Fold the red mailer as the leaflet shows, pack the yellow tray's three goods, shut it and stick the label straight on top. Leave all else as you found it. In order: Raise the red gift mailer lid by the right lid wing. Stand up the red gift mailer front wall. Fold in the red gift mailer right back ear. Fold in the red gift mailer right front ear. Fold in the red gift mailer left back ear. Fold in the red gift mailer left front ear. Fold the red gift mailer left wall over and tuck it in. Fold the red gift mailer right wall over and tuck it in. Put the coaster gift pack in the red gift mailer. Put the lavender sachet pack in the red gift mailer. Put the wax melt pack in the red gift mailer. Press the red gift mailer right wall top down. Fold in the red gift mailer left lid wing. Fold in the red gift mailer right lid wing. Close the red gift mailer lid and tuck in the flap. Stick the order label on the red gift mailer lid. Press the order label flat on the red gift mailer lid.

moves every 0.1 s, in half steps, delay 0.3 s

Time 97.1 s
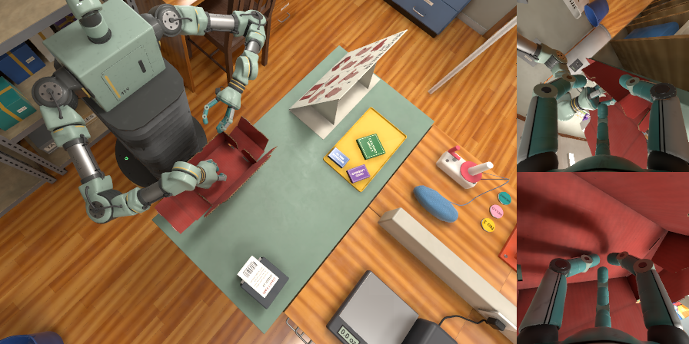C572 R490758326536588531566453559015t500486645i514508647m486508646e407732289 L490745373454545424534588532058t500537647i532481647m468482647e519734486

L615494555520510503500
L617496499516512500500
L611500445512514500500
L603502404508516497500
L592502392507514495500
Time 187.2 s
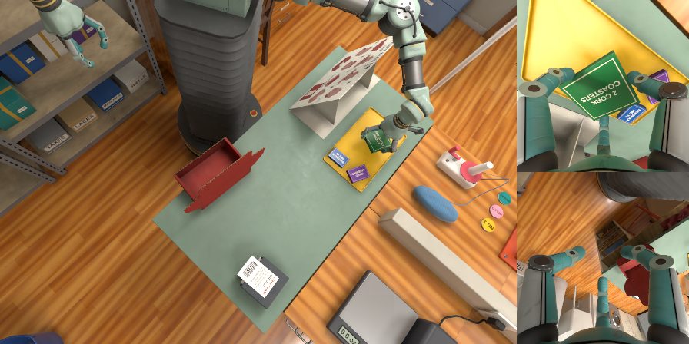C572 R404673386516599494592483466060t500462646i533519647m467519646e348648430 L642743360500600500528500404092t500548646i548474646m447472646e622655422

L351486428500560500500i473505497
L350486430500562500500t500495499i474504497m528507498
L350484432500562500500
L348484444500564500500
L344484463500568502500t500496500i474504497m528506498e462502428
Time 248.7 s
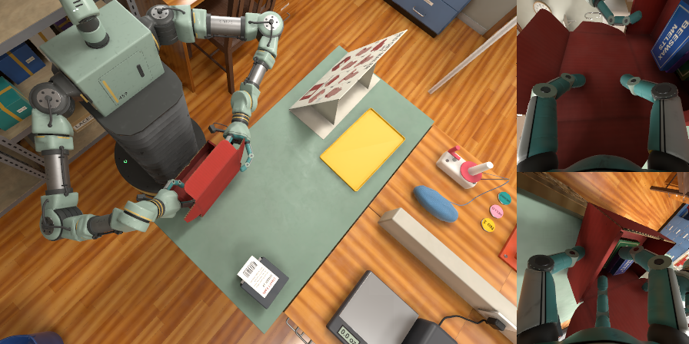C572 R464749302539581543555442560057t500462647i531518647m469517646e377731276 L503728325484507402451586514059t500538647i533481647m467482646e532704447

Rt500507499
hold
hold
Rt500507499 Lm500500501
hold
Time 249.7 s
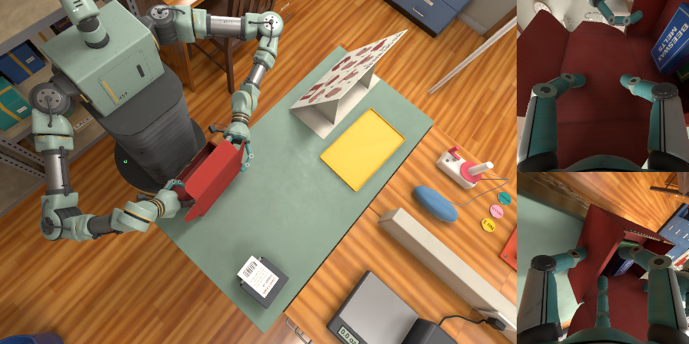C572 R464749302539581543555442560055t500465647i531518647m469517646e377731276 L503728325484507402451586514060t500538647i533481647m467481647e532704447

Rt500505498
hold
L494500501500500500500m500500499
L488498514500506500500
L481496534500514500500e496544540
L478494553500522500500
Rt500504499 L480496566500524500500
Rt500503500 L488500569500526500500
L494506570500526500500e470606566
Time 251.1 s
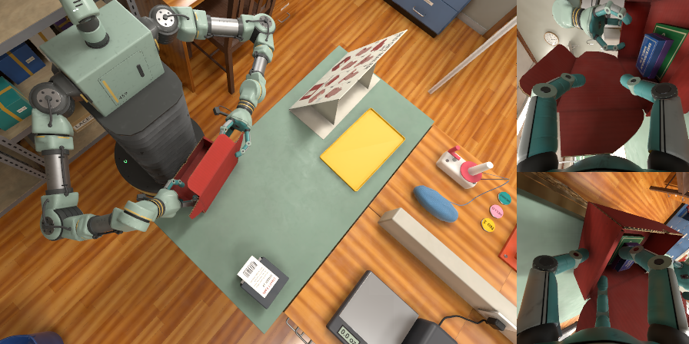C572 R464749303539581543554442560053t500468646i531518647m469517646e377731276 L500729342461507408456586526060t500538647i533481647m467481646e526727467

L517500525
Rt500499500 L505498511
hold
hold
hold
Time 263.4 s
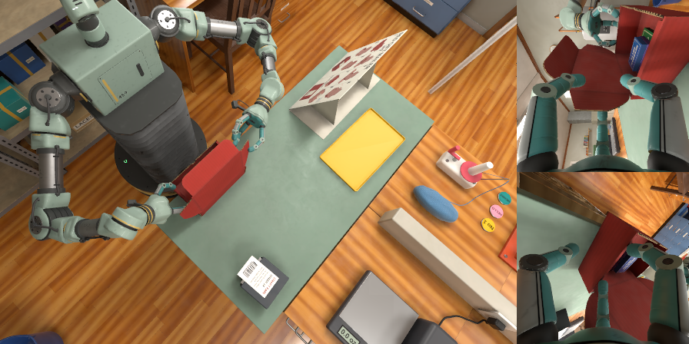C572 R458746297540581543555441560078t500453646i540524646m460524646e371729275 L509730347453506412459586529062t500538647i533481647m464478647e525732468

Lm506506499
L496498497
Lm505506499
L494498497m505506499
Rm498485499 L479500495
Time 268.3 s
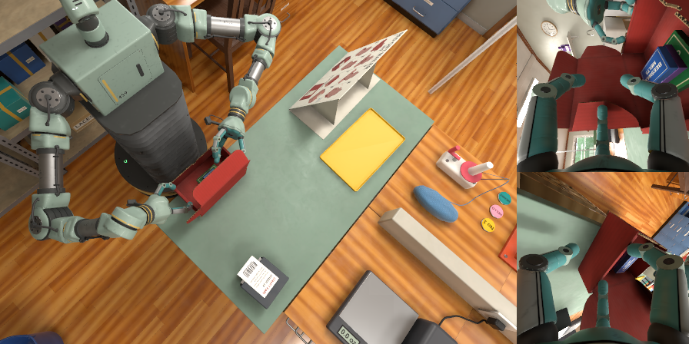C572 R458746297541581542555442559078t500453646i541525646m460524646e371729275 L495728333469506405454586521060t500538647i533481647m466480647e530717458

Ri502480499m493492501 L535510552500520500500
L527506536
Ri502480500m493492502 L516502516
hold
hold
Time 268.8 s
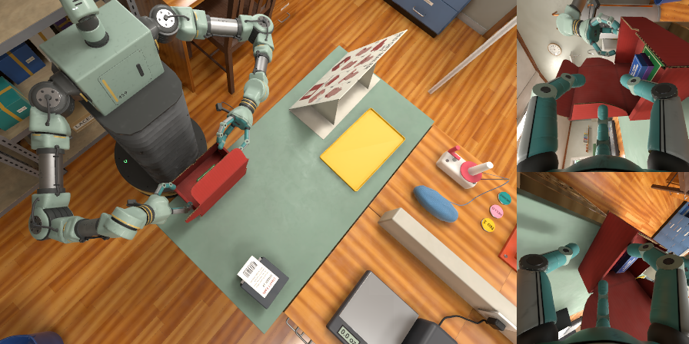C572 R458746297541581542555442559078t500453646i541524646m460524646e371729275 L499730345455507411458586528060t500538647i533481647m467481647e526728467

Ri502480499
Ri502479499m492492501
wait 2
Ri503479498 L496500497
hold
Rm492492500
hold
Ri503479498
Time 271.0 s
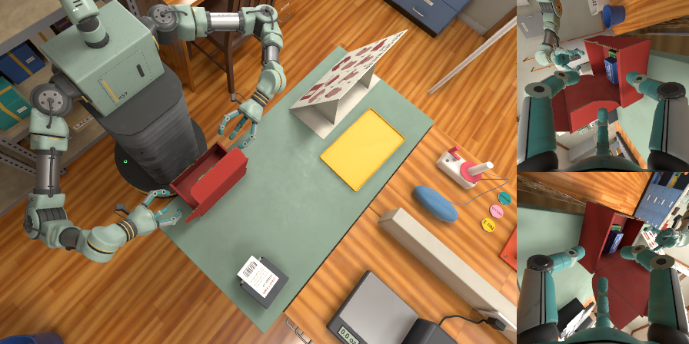C572 R454736291557559557555421526055t500464646i530517645m469518645e362736277 L503733352445545430506586551077t500547647i540476647m460477647e530712463

R498476469560532474500 L495540479520522456500
R527480455552526479500 L489548480514514474500
R563486440537518485500 L490536486506506487500
R577492444519510493500
R558496464
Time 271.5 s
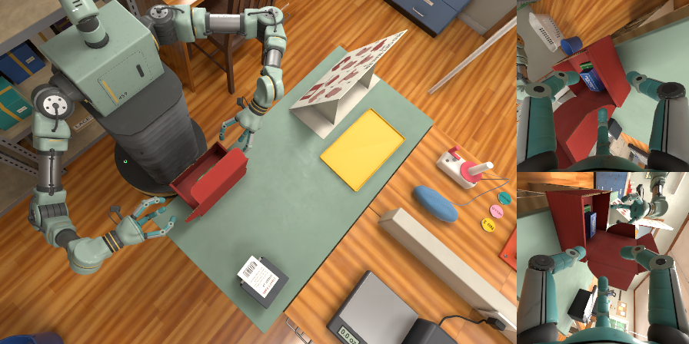C572 R452730285578522559541411479059t500462647i533519646m468519646e355751285 L506738349458579455551561560077t500547647i540476647m460477647e532698445

hold
R504496499
hold
hold
hold
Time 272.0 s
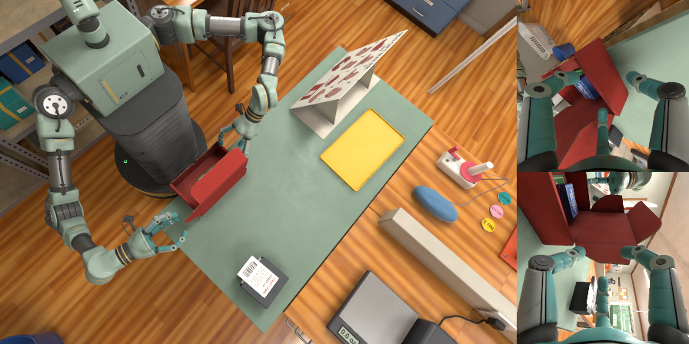C572 R463729276583507555533414461059t500462647i533519646m467519646e366753286 L505743347462583459556556561077t500547647i540476647m460477647e532698441

hold
R502498502 L499498504
Re512506502 L499498506
Le500496500
hold
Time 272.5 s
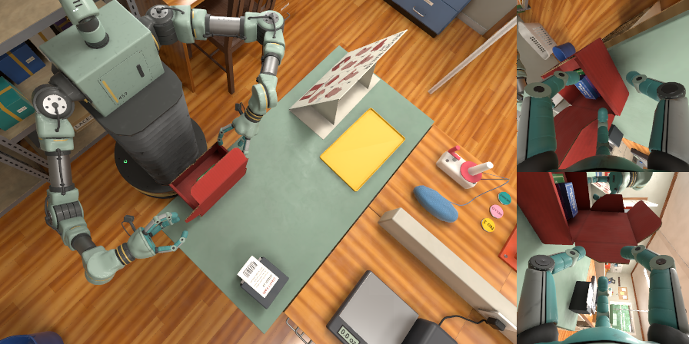C572 R463728276583508555533414462059t500462647i533519646m467519646e366753286 L505742347462583459556556561077t500547647i540476647m460477647e532698441

L500496502
hold
hold
L498510502
R501498504 L498522502
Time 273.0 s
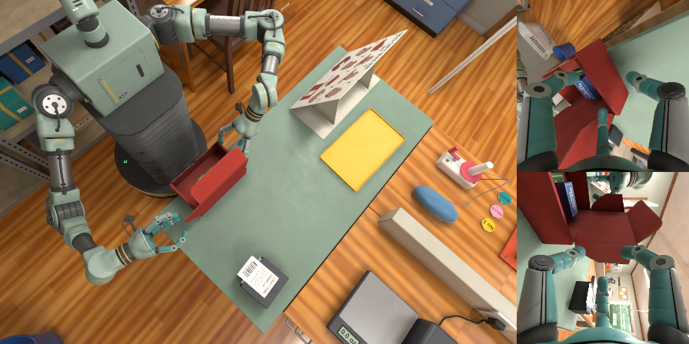C572 R464728276583508555533414462059t500462647i533519646m467519646e367753286 L505742347462583459556556561077t500547647i540476647m460477647e532697442

R512498518 L498530502
R524498532 L498530502
R532498543500498498500 L500526502
R534498543 L500532502
R526498532 L498530502i500503500
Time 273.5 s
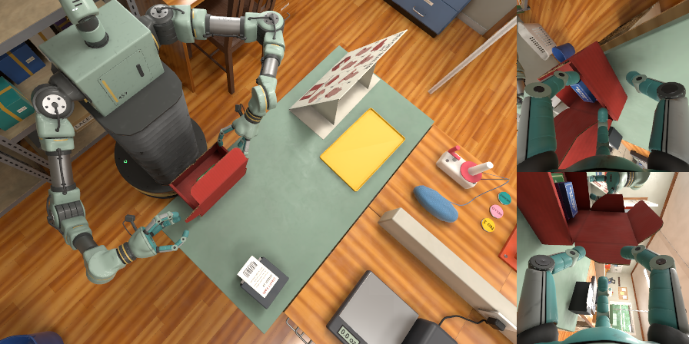C572 R465729278583508555533414462059t500462647i533519646m467519646e368754287 L505746347462582458556557560078t500547647i541475647m460476647e532699442

R514498516500500500500 L496528499i500505501m499505501
Li499506501m500506501
Li498508502
Lm500507501
Li498509502m500508501
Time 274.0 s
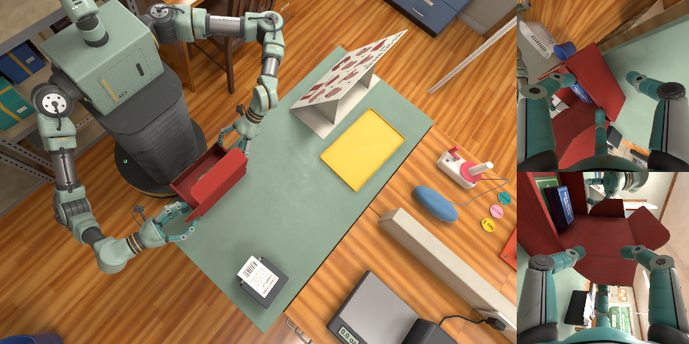C572 R470728284583507555533414462059t500462647i533519646m467519646e371756288 L505747348461581457556559559082t500547647i541470645m460471646e532701443

Li498510502m500509501
Li498511501m500510501
R498500498 Li498512501m500510501
Li498513501m500511501
R498500498 Li498513501m500512501
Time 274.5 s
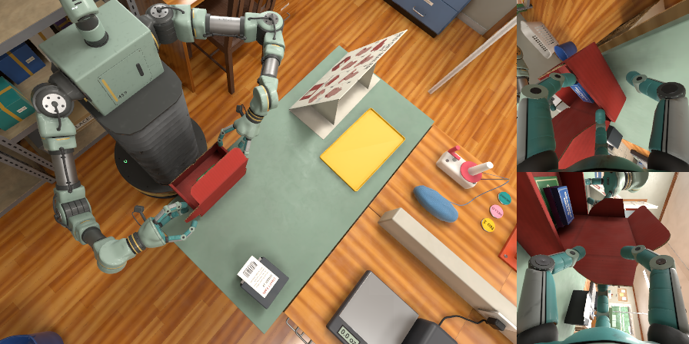C572 R470728284583507555533414462059t500462647i533519646m467519646e371756288 L505747348460581457555559559081t500547647i541471646m460472646e532701443

Li498514501m499512501
Li498515501m499513501
Li498516501m499513501
Lm499513501
Li498516500
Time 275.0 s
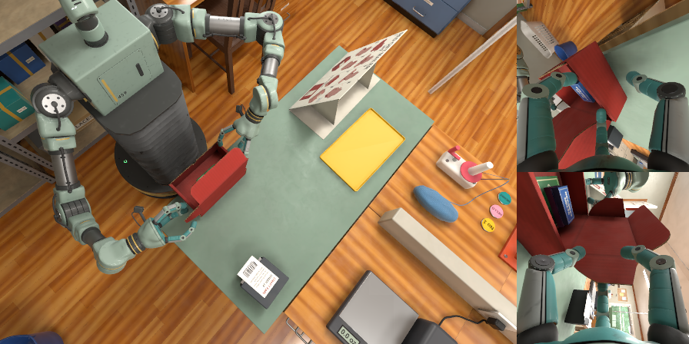C572 R469728283583507555533413462059t500462647i533519646m467519646e371756288 L505747347460581456555559559079t500547647i541473646m460474647e532701443

R493498503 Li498516500m498513500
R484498510 Li498516500
R473498516 Li498517500
R469500522 Lm498513500
R468500524 Lm498513499
R470500526e474518510 Li498517499
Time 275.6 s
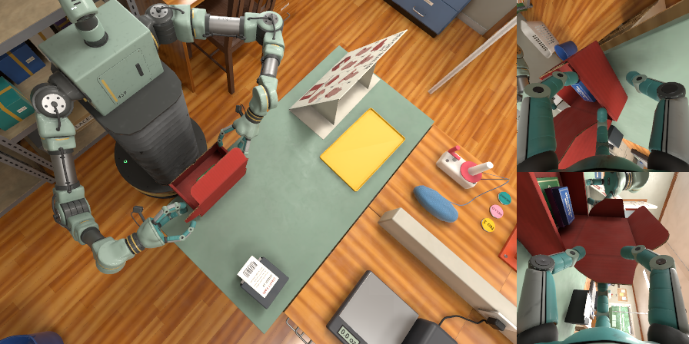C572 R468728284583507555533414462059t500462647i533519646m467519646e369757289 L505746347460581456555559559078t500547647i541475647m460475647e532701443

R472502528e476518511 Lm498513499
R474504529m502499500e476520513 Li499517499
R475504531e476516513
R481504536m504498499e478516515 Li499518500
R486504542e484518516 Lm498514500
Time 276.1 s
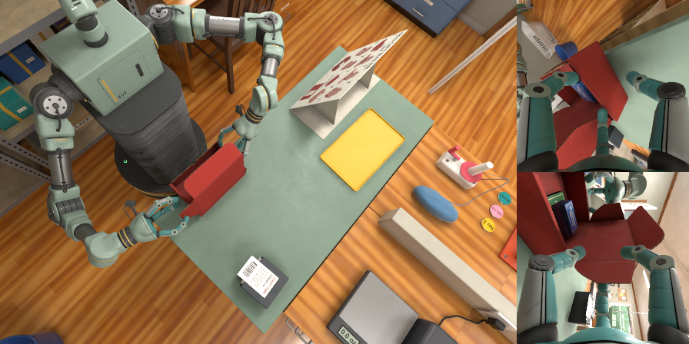C572 R462729289583507555533414462061t500462647i533519646m465520647e362760291 L505746347460581456555559559078t500547647i540475646m459476646e532701443

R495504552m505496499 Li499517500
R508500556m506496499
R520496555500500500500 Lm498514499
R535492550500506500500m505496499
R544492545500514502500 Li500516500
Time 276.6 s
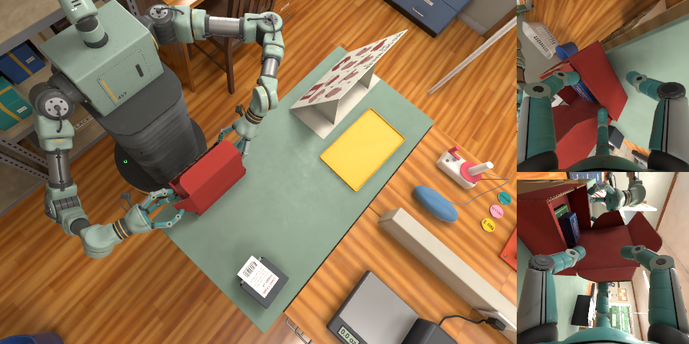C572 R458730296583507555532413462061t500462647i533519646m465521647e359764294 L504746347460581457556559558077t500547647i540477646m459476647e532701442

R551490538500520500500m504497500
R554490532500522500500
R557490524500522500500
R558492516500522500500m500498500 Lm498512500
R559492509500522500500m499499501
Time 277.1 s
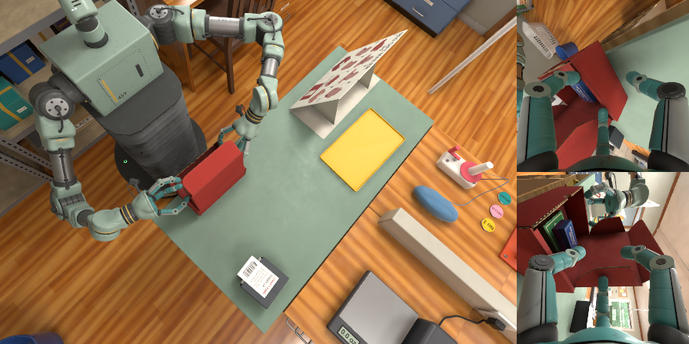C572 R464729304587507549530414460058t500462647i533519646m469518646e362767296 L505746347459581457555559558077t500547647i540477646m459477646e532701442

R559496500500522500500m498500501e552514518 Li500515501
R559498494500524500500m498501501e563522527
R558502488500524500500m497502501e575532543 Li500514501m498511500
R548504489500520500500m497503501e567530542
Rm497504501 Li500515500
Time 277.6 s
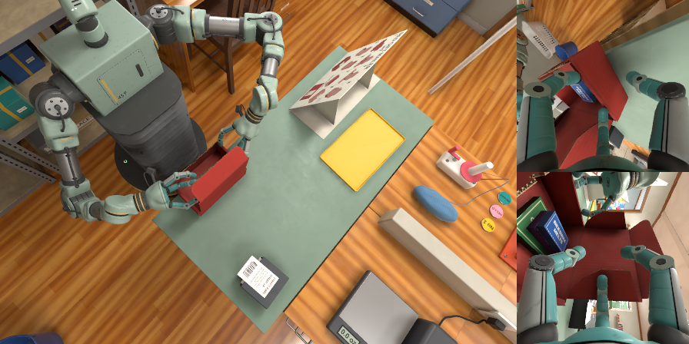C572 R477728306594507534523414455057t500462647i533519646m470516646e372770300 L505746347460581457555559559077t500547647i541477647m460478646e532701443

R515500496m497504500
Rm497504500 Li500516499m497510500
Rm497504500
Rm497503500
Rm496503501 Li501516499
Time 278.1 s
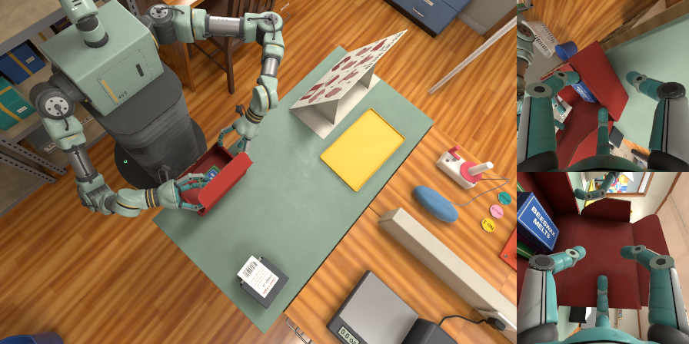C572 R484728305597507524518414453058t500462647i533519646m469517647e380774305 L505746347460581456555559559077t500547647i541476647m460477646e532701443

hold
hold
Lm497509500
hold
hold
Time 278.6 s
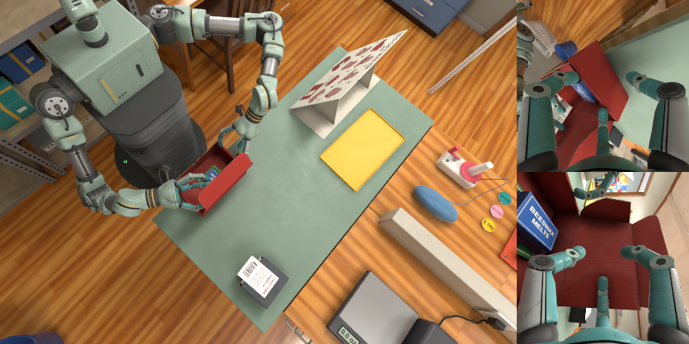C572 R484728305597507524518414453060t500462647i533519646m467519647e381774305 L505746347460581456555559559077t500547647i541476646m460477646e532701443

R500500500
Lm496509501
Li501517499
Rm497502500
Lm496508501
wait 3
Rm497501500
hold
R488498502500494500500e499502504 Li501518500m495507502
R462496509500484500500e489504505
R438496511500474500500m498500501e470502496
R422498509500468500500 Li500518499
R419502498500466500500
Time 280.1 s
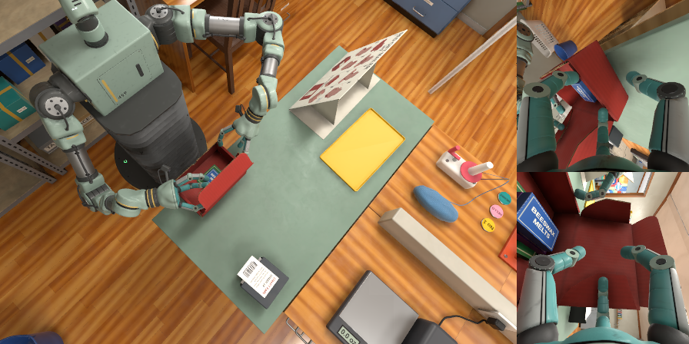C572 R482728305596507526519413454060t500462647i533519646m466520646e380775305 L505746347461581456555559559077t500547647i541476647m460477647e532701443

R419506486500464500500 Li500519499
R425508471500466500500m500499500
R429510457500472500500m502499500
R445508458500480500500 Lm494507500
R468504471 Li500519498m493507500
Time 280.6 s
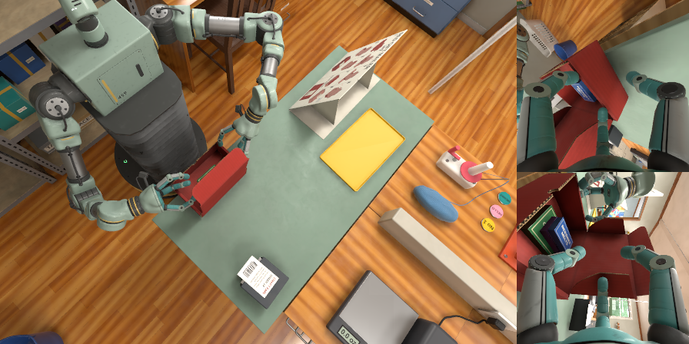C572 R466729305588507548529413459061t500462647i533519646m465520647e369772301 L505746347461581456555559559077t500547647i541476647m460477647e532701443

R488500488500494500500
hold
hold
Lm493506501
hold
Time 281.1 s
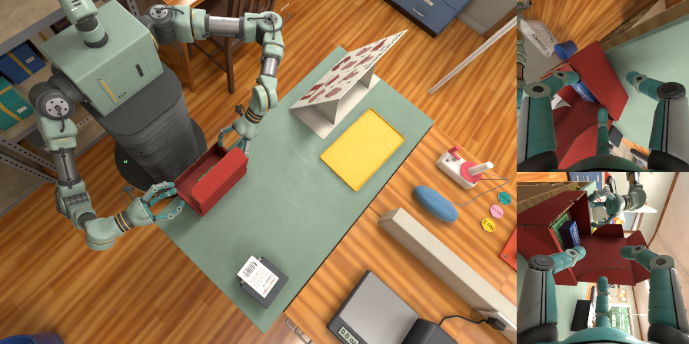C572 R459730299583507555533413462060t500462647i533519646m467519647e364769298 L505746347461581456555559559078t500547647i541476646m460477646e532701443

Li500520499
R504500503
hold
R504500503
hold
Lm495507501
hold
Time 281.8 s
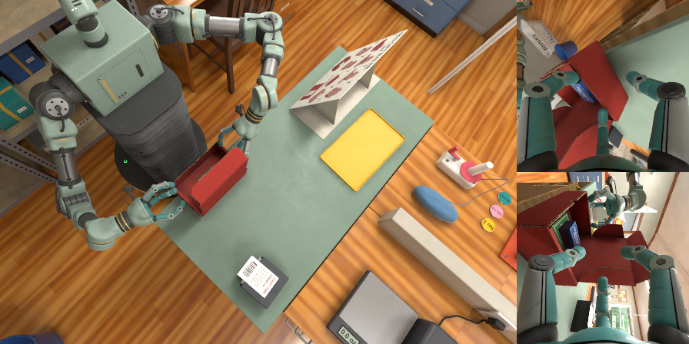C572 R459730300583507555533413462060t500462647i533519646m467519647e364769298 L505746347460581456555559559079t500547647i541476646m458476647e532701443

hold
R476468470498500500500 Lm496508501
R458434441492498501500
R464398426473492504500e498390413 Li500521499m497508500
R491384434452486509500e525352398
R521380451436482511500
R540382461428482512500 Lm498508500
R547386468426482512500
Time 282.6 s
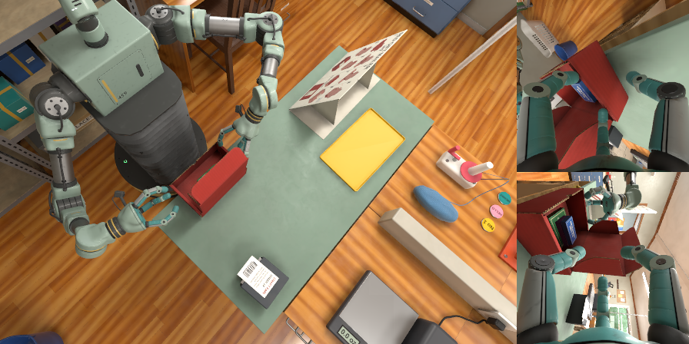C572 R454720291582512557534411470060t500462647i533519646m467519647e364755287 L505746347460581456555559559079t500547647i541476646m458476647e532701443

R550388473426482512500
R555396482427480514500 Lm498508500
R565408497427476514500 Lm499508500
R582430522431468516500
R597452544435462519500
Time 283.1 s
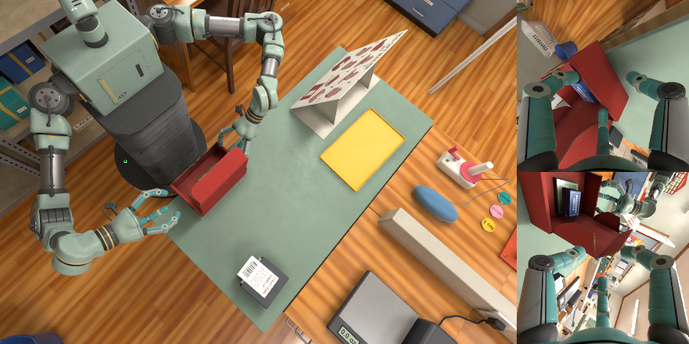C572 R462698283571547552542412521060t500462647i533519646m467519647e377717273 L505746347460581457555559559079t500547647i541476646m458476647e532701443

R608470564438458521500 Li499520499
R614482575440456522500 Lm500508500
R618488582440456522500
R617494584442456522500
R608508578447460521500 Lm501508500
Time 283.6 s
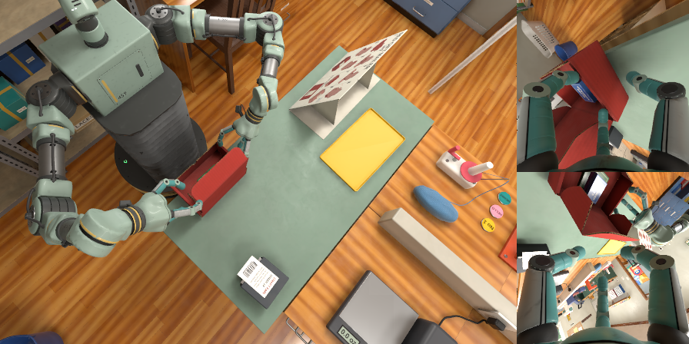C572 R479687289552576539540438568060t500462647i533519646m467519647e399685280 L505746347460581457555559559079t500547647i541476646m458476647e532701443

R592526566453464519500
R560550543468476512500
R529564520483488506500
R507556505
Lm502509500
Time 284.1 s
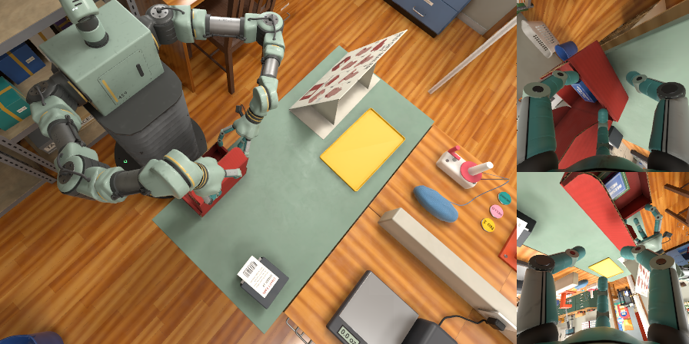C572 R499688303532593521524471593060t500462647i533519646m467519647e420669297 L505746347460581457555559559079t500547647i541476646m458476647e532701442

Li498521499
hold
Li498521499
hold
Lm503509500
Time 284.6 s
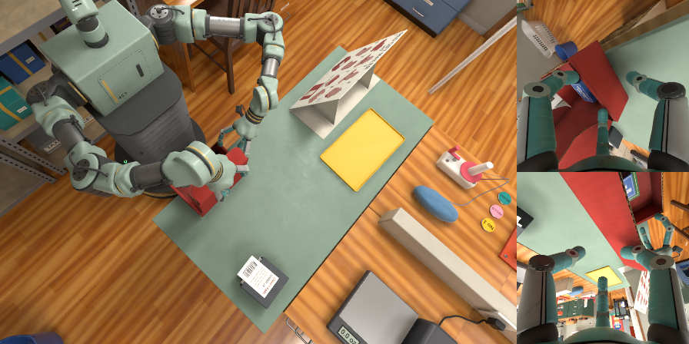C572 R503698305528595515520479596060t500462647i533519646m467519647e423673298 L505746347460581457555559559079t500547647i541476647m458476647e532701443

Lm503510500
R498500500
hold
Li497521499
R498498500 Lm503510500
Lm504510500
Li497522498
hold
R493502505
R484508514e494520487
R475516521500500502500 L516512504507500495500t500499500i498507500m502504500
R472522524497500506500 L548480503511498495500t500492499i489508498m511507498
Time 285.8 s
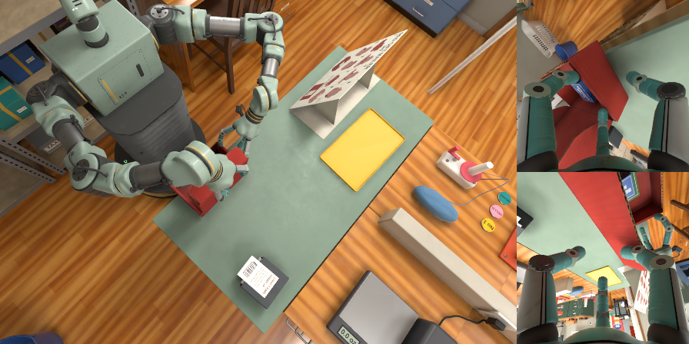C572 R502698305529595515520478596060t500462647i533519646m467519647e423673297 L505746347460581457555559559079t500547647i541476647m458476647e532701443

R472524526497498510500 L579464483518492501500t500482496i477514494m523514494
R474526529494498511500 L598462448525484506500t500472492i464521486m533523487
R474524527494498511500 L591476418529480510500t500505501i506495502m494497502
R475522523494500511500 L574492406529478510500
R477522517495500509500 L560502404527480510500
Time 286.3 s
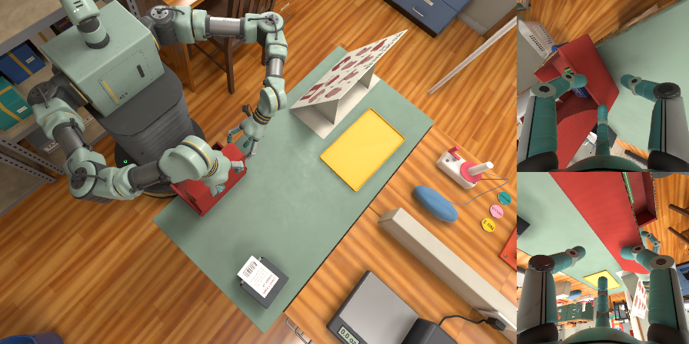C572 R498702310525596514520481596060t500462647i532519646m467519647e420677294 L516743345460583462552555566034t500528643i520489641m480488641e532697438

R479522519494500511500i502500501 L538508404523482509500
R479526521494498513500 L495520394515486506500
R476530523492498515500 L453530388510490503500
R476534523492498515500i503499501 L421542392
R476536523491500517500i504498501 L417544415
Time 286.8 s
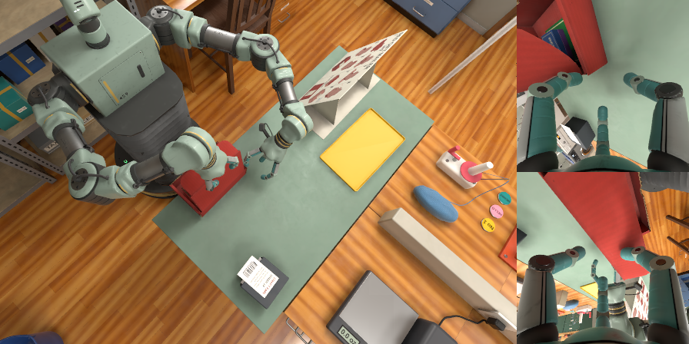C572 R494706314518598510521486597059t500462647i531520646m467519647e420677294 L528743328458586471539546580069t500543646i537479647m464479647e527694413

R478538523491500517500 L434542454
R478538523490500515500i503497501 L458534486
R478538523487498508500 L479520503
R478538523486498502500t500499500i502497501
R477538521484500498500 Li501502500
